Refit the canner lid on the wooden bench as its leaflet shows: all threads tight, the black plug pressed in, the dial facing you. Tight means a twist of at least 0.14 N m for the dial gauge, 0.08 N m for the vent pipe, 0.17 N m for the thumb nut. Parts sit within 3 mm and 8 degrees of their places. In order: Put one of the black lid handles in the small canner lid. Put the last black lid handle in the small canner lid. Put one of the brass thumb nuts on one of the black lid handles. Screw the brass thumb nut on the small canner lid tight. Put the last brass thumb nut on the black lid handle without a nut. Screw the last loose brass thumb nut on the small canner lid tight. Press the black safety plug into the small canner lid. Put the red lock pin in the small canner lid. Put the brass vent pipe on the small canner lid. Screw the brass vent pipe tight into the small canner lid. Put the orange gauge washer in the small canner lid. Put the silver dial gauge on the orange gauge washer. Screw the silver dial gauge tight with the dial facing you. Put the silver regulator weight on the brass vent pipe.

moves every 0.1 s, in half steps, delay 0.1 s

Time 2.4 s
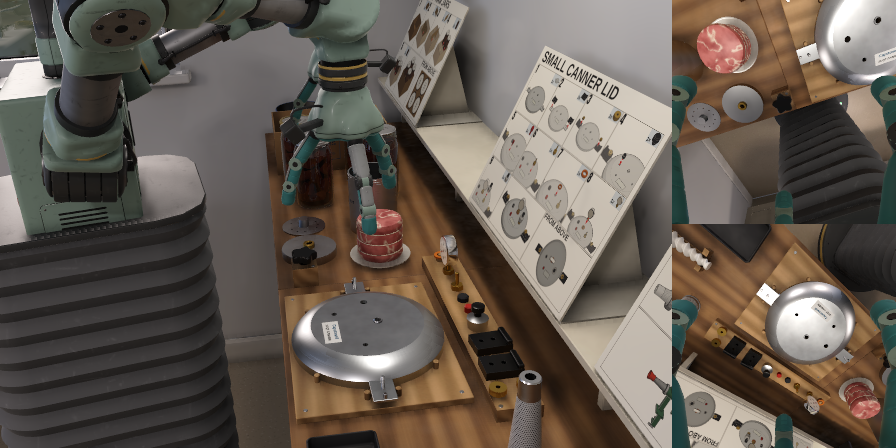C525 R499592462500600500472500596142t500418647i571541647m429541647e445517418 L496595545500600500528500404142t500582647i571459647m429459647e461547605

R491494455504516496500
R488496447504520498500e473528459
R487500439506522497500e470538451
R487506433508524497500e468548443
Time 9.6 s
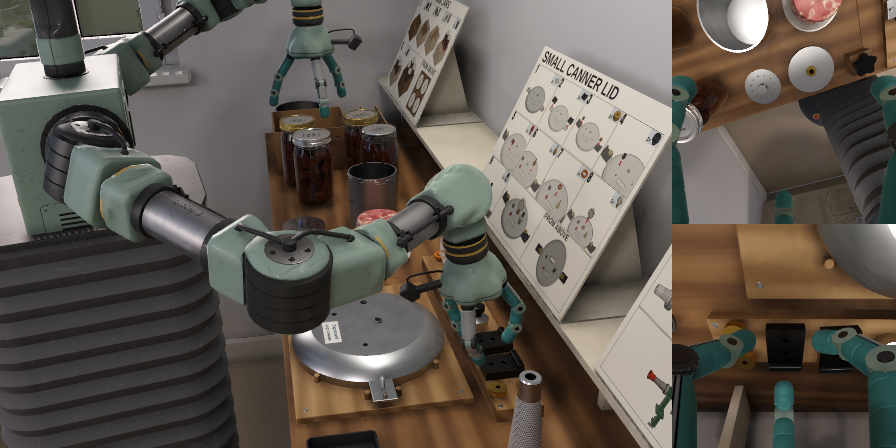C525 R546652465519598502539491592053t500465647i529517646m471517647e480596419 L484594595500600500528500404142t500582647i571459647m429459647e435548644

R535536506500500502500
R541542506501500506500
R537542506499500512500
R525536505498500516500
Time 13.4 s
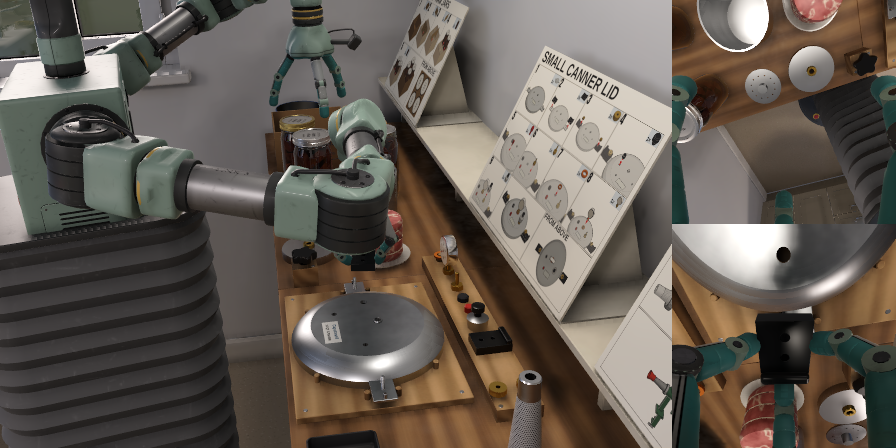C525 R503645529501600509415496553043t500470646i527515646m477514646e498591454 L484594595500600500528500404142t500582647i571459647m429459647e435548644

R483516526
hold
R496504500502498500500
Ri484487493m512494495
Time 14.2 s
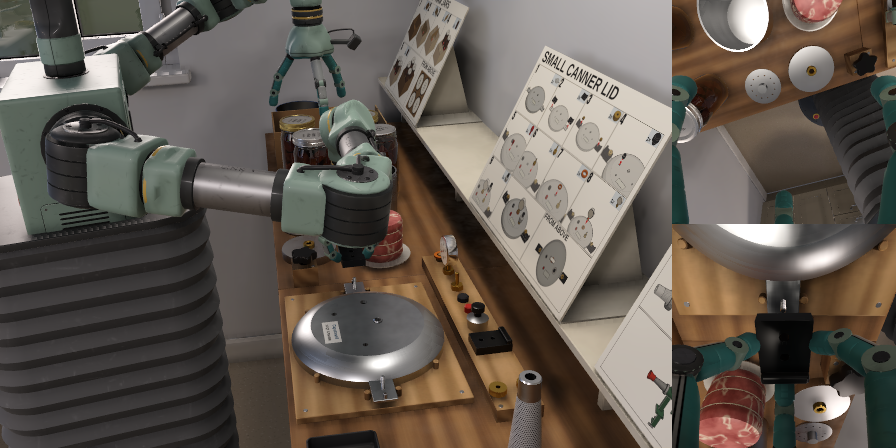C525 R499648536498599511408494539043t500470646i527515646m477514645e499592460 L484594595500600500528500404142t500582647i571459647m429459647e435548644

R498506498498502500500
R500510498
R500512496496502500500t501513496i483488492m511494496
R500512498
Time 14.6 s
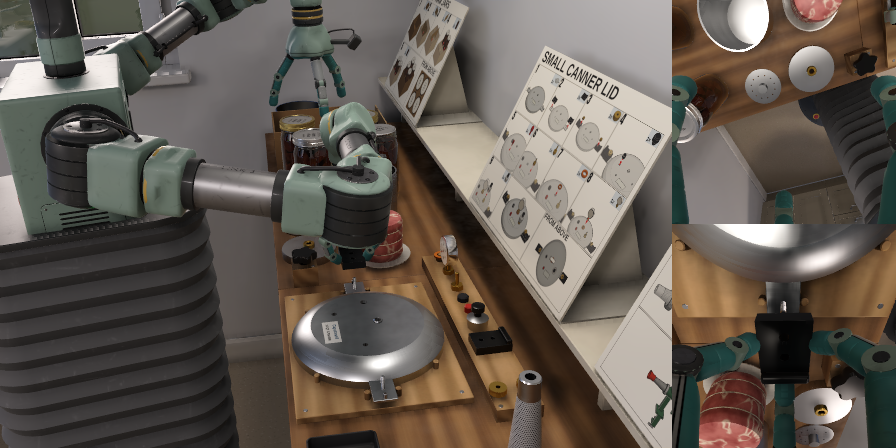C525 R499649536498599510408494540043t500470646i527515646m477514645e499593460 L484594595500600500528500404142t500582647i571459647m429459647e435548644

R498514498496500498500
R498514498
R498514496498502498500
R500512498498502500500
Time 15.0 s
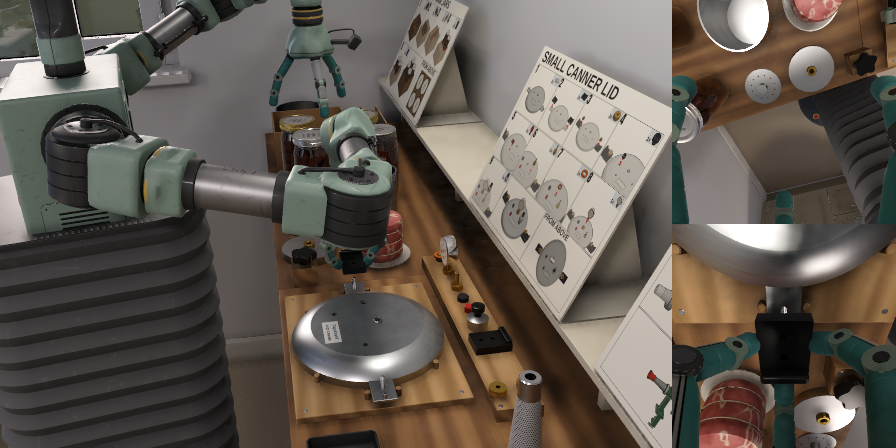C525 R499652536499600508408496540043t500470646i527515646m477514646e499594461 L484594595500600500528500404142t500582647i571459647m429459647e435548644

R500512498
R498512498t501513495m510494496
R498512498
R498512498
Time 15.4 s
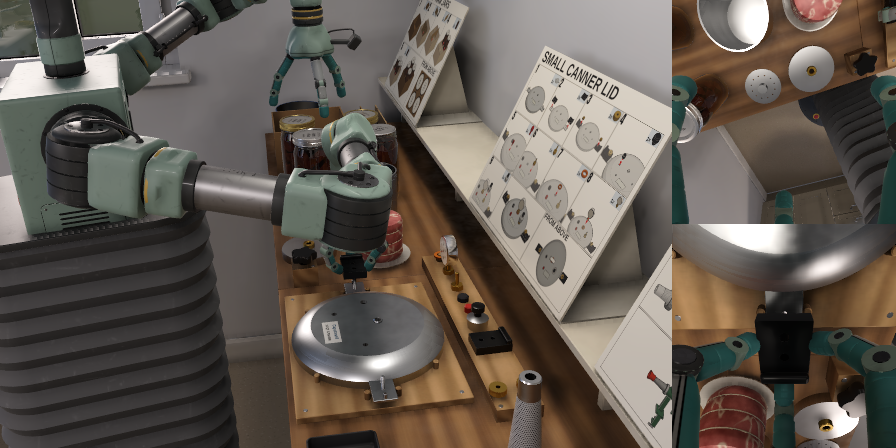C525 R499654536498600507409496541043t500470646i527515646m477513646e499595461 L484594595500600500528500404142t500582647i571459647m429459647e435548644

R498512498
R498512498
R498512500
R498514500
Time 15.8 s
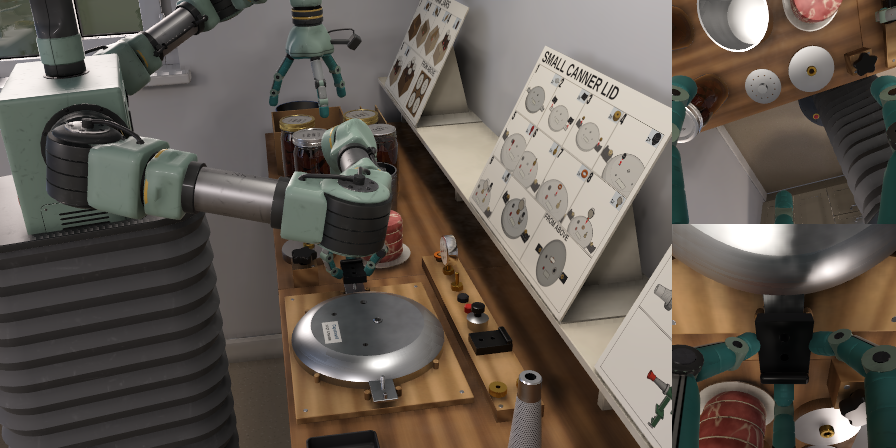C525 R499657536498600507409496541043t500470646i527515646m477513646e499597461 L484594595500600500528500404142t500582647i571459647m429459647e435548644

R498514500
R498514498t501513496i484487492m509495497
R498512498
R498512498
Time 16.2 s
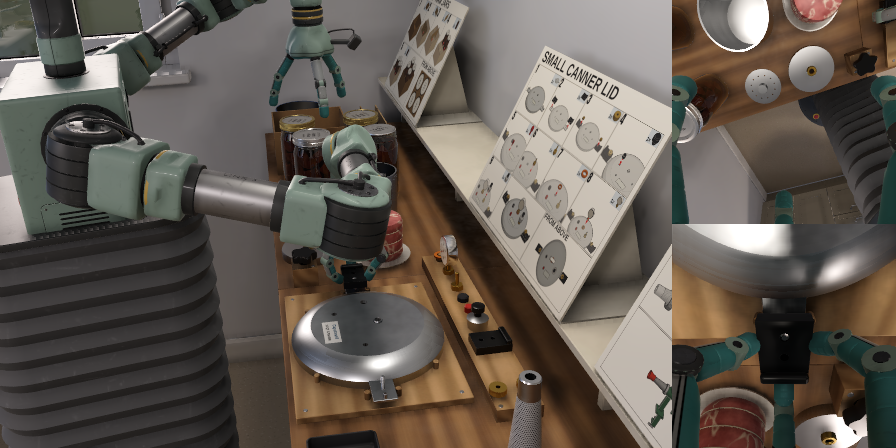C525 R499659536498600507409496541043t500470646i527515646m477513646e498598461 L484594595500600500528500404142t500582647i571459647m429459647e435548644

R498512498
hold
hold
hold
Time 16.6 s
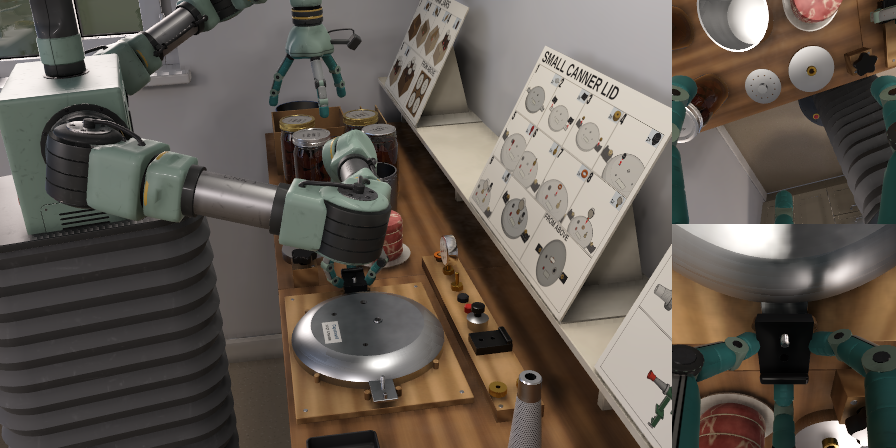C525 R499661536499600507409496541043t500470646i527515646m476513646e498600461 L484594595500600500528500404142t500582647i571459647m429459647e435548644

Rt500507498i492494497m505497499
R498498500t500501500i499500500m501500500
Rt500498500i501501500m499501500
R498494500t500497500i502501500m498501500
R498482498t500496500i503501500m497502500
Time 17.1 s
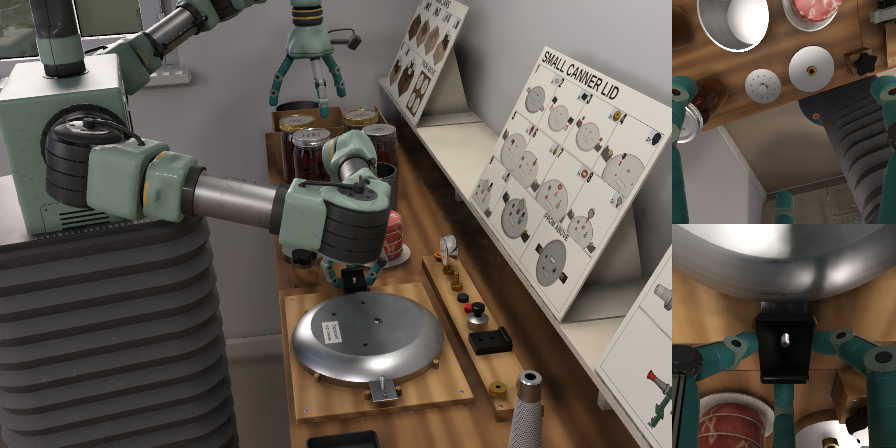C525 R499661536499600507409496541046t500468646i528517646m475514646e498600461 L484594595500600500528500404142t500582647i571459647m429459647e435548644

R500466496500502500500t500495500i504502500m494503500
R510450483500512498500m494503500
R526444465500528496500t500498500i501501500m495503500
R549452436500548496500
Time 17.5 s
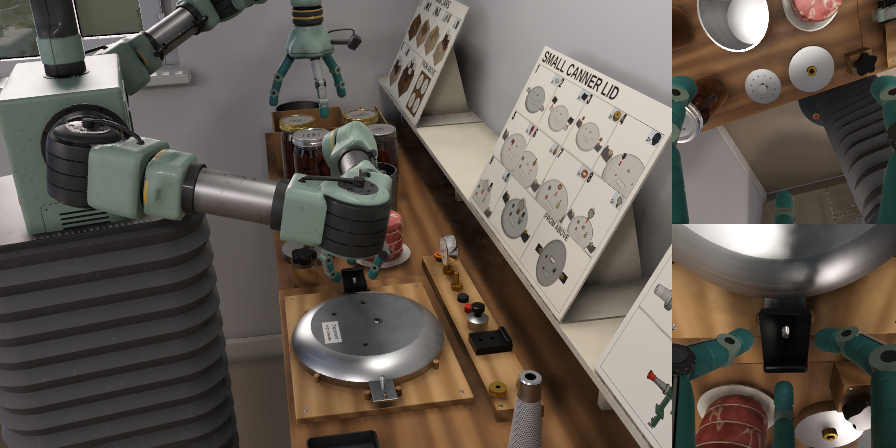C525 R500656535499600507410496543057t500463646i532519646m470517646e499597461 L484594595500600500528500404142t500582647i571459647m429459647e435548644

R565464416499566494500
R578476401499576494500
R581482397501582492500
R583486394503582492500
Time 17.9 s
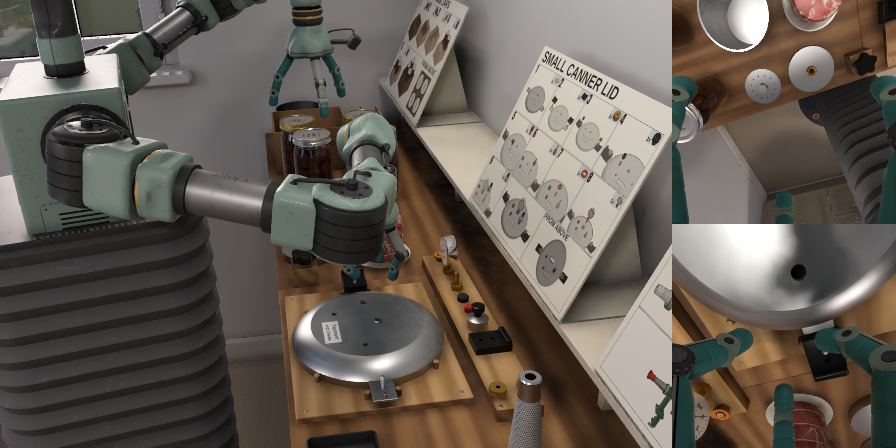C525 R511651522504600506431499572058t500463647i532519646m468518646e497594450 L484594595500600500528500404142t500582647i571459647m429459647e435548644

R583488394503582492500
R583494394505582491500
R583498396507582491500
R583504396507582491500
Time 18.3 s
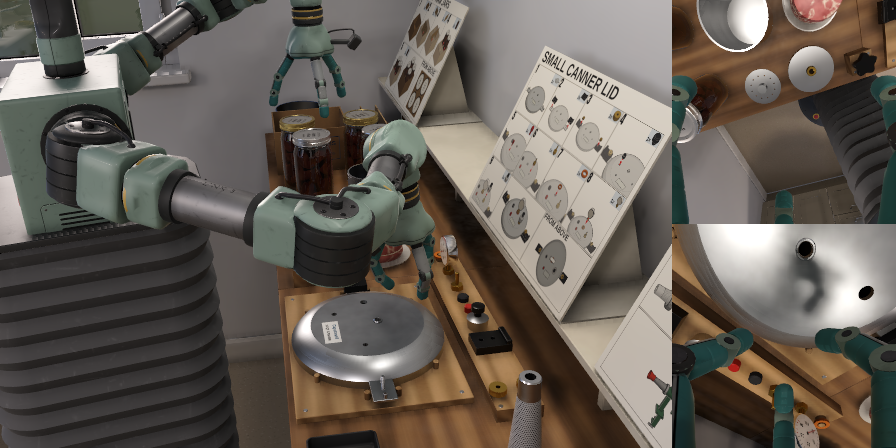C525 R525649505511599505470499595058t500463647i532519646m468518646e492594438 L484594595500600500528500404142t500582647i571459647m429459647e435548644

R581506399509580489500
R574508405509572491500
R563506419509564491500
R548504438507548493500
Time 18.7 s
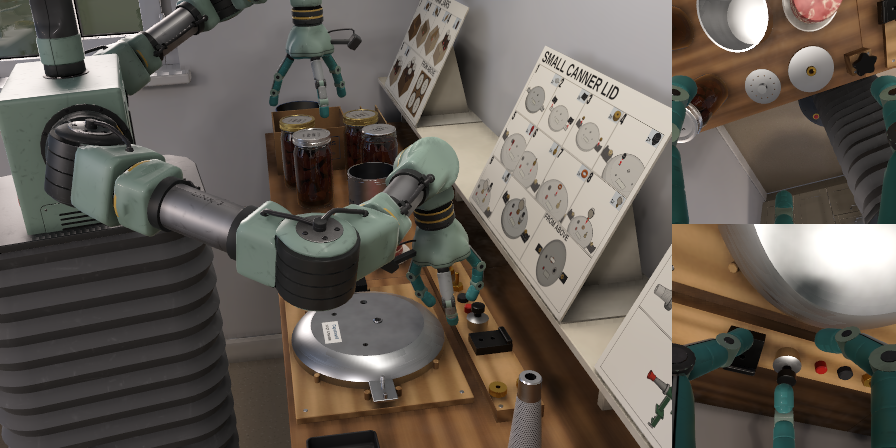C525 R539651488518598504514494599058t500463647i532519646m468518646e488596429 L484594595500600500528500404142t500582647i571459647m429459647e435548644

R533502456505534493500
R517500476502520496500
hold
hold
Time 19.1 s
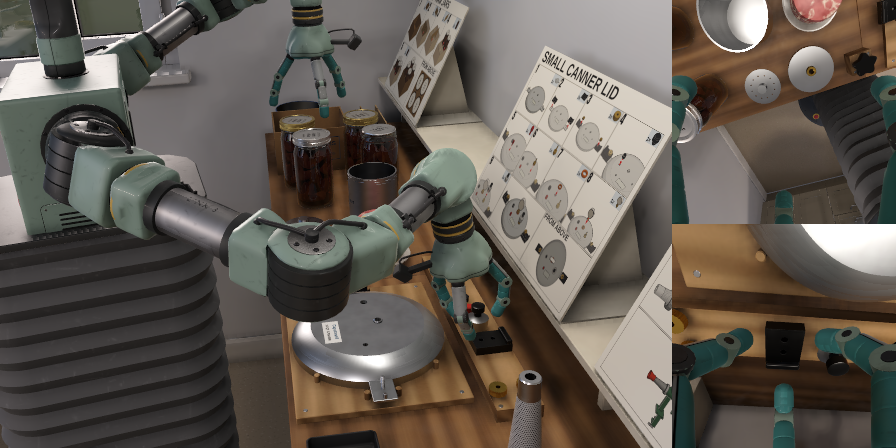C525 R545652481521598503532490594058t500463647i532519646m468518646e486598426 L484594595500600500528500404142t500582647i571459647m429459647e435548644

hold
R508508503502502498500t500502500i498499500m502499500
R521520504502506498500t500504499i496497499m504498499
R535536506502508502500t500502500i498499500m502499500
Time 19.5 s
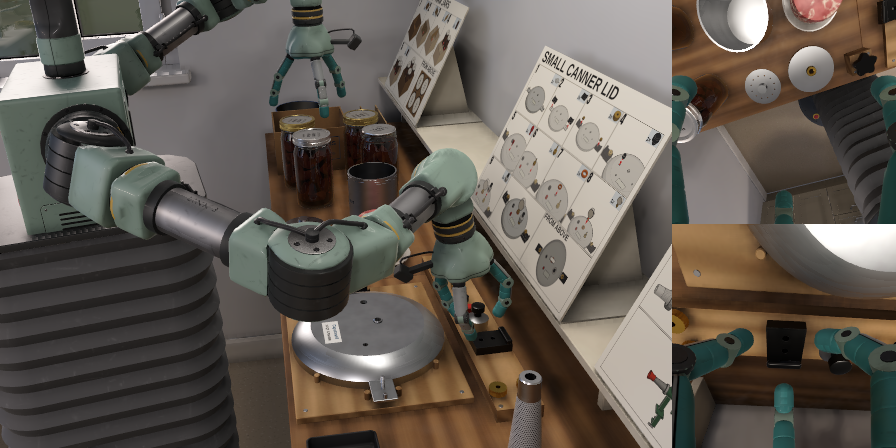C525 R546652481522597502533490594056t500464646i531518646m469518646e486598427 L484594595500600500528500404142t500582647i571459647m429459647e435548644

R541544506501508506500t500504499i495497499m505497499
R535542506499504512500t500499501i501500501m499500501
R525536505500502516500m499500501
R512522503m498501501
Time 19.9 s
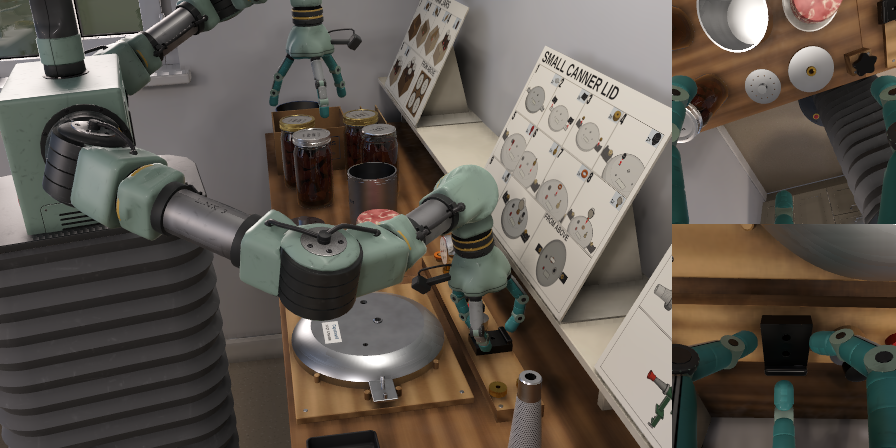C525 R552659482518598502537491592051t500466646i528516646m471516646e488601432 L484594595500600500528500404142t500582647i571459647m429459647e435548644

R504508502499500508500
hold
R496496500
hold
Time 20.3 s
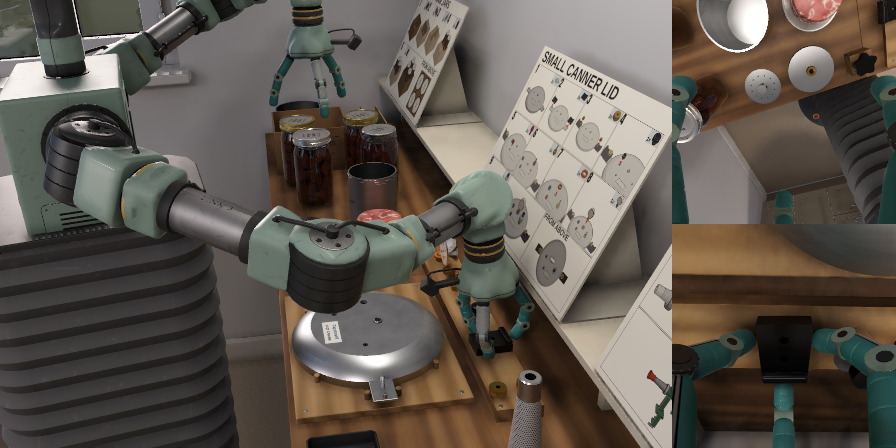C525 R553662482513599502538493592053t500465647i530517647m470517647e490601436 L484594595500600500528500404142t500582647i571459647m429459647e435548644

hold
Rt500506500i495498500m505498500
hold
Rt500506500i495497500m505497500
Rt500503499i496498499m503498499
